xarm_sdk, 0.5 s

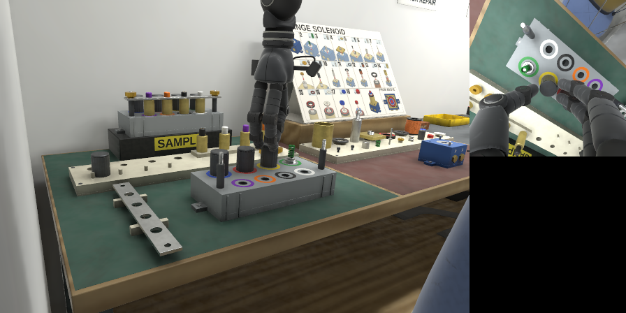R 593 -39 113, 0 0 -100, -55 83 0, 34, tips 0 -29 177, 15 28 178, -15 28 178. Base. Camera 55 386 268, 81 -51 -28, -52 -85 4
arm.set_servo_cartesian([593.0, -38.7, 112.8, -179.9, 0.1, -146.5])
arm.set_gripper_position(191)
arm.move_thumb(0.0, -29.0, 176.5)
arm.move_index(15.2, 27.7, 178.0)
arm.move_middle(-15.2, 27.7, 177.9)
base.move(0.0, 0.0, 0.0)

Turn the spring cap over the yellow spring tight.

arm.set_servo_cartesian([593.4, -36.5, 112.9, -180.1, 0.0, -93.1])
arm.move_thumb(0.0, -28.9, 176.7)
arm.move_index(15.2, 27.6, 178.0)
arm.move_middle(-15.2, 27.1, 177.8)
